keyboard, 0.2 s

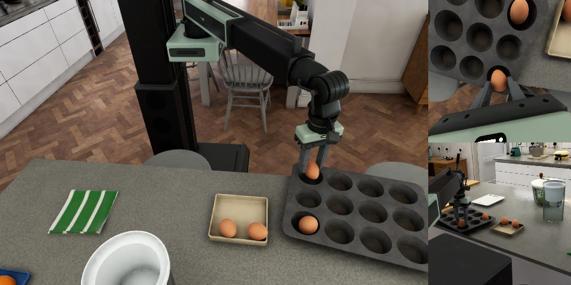R 243 587 557, 1 100 1, -97 1 -23, 41. Camera 1571, -4 65 76, 100 7 0

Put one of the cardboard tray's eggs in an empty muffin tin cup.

> f16 x3
